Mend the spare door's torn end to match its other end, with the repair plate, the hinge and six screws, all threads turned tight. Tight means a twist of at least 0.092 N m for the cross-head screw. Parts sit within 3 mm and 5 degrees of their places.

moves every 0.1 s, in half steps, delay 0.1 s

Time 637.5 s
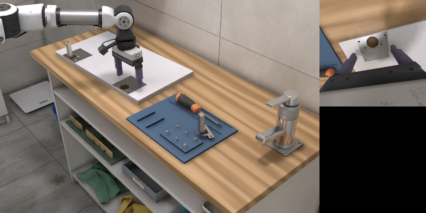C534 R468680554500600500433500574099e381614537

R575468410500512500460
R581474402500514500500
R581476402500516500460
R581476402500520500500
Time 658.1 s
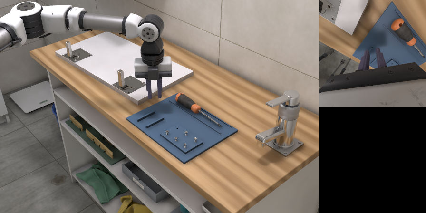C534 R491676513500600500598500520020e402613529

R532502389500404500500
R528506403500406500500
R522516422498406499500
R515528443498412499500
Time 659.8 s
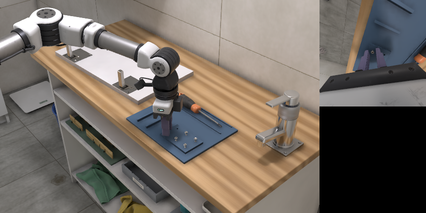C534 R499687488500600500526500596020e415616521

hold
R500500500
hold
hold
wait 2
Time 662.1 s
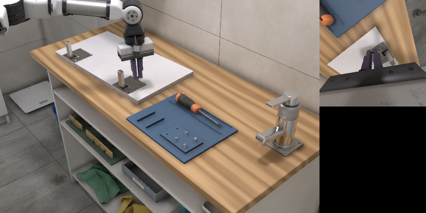C534 R473675551501600499410500456007e385604534

R469504582500400500500
R472510571502400500500
R480522552502400500500
R486532534500406500500
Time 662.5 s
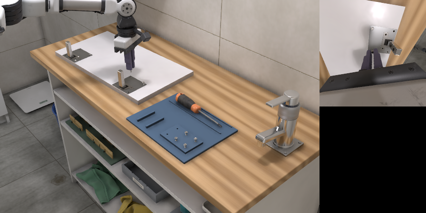C534 R466677569501600500473500404007e383605535

R492534516500430500500
R498526507500456500500
R500516500500478500500
hold
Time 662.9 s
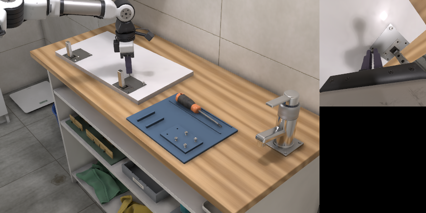C534 R465683571501600500511500401007e383607535

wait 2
R502502500
R502504500
R502508500
R500510500
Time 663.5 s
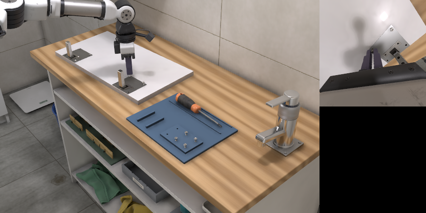C534 R465683571501600500511500401007e384607535

R500512500
R500512500
R500514500
hold
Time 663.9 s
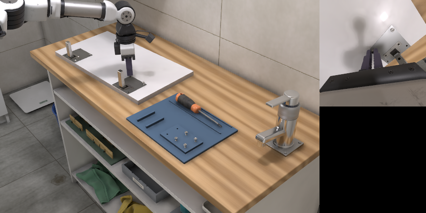C534 R465684571501600500511500401008e384608535

hold
R500502500
R500494500
R500492500
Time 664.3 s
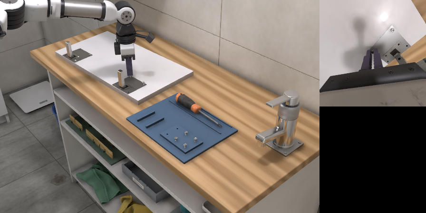C534 R465684571501600500511500401008e384608535

R500492500
hold
hold
hold
R498500500
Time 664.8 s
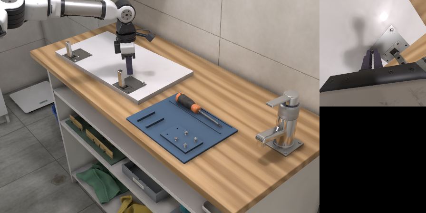C534 R465683571501600500511500401008e384607535

R498504500
R498508500
R500510500
R500510500
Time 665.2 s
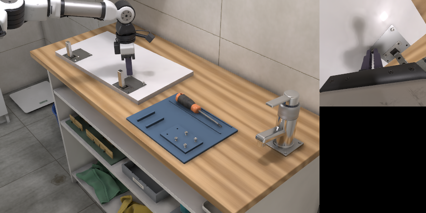C534 R465684571501600500511500401008e384608535

R500512500
hold
hold
R500504500500550500500
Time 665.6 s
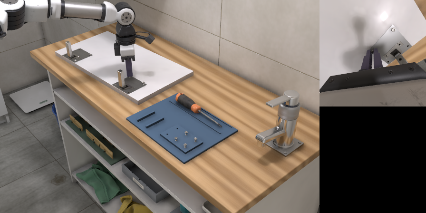C534 R465685571501600500511500401008e384608535

R500502500500598500500
R502502500500618500500
R502502500500620500500
R502502500500620500500
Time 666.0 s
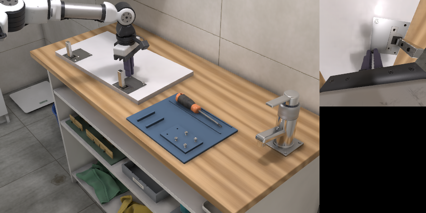C534 R465685571500600499446500416008e383610536

R502502500500620500500
R502502500500620498500
R502502500500618498500
R501502498500618498500
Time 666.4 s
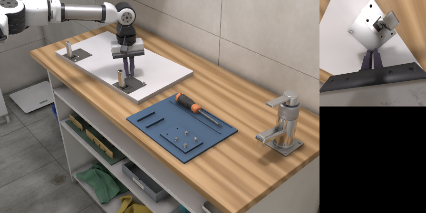C534 R465685571500600499400500500008e383613536

R502502500502620500500
R502502500500620500500
R502502500500618498500
R501502498500618498500
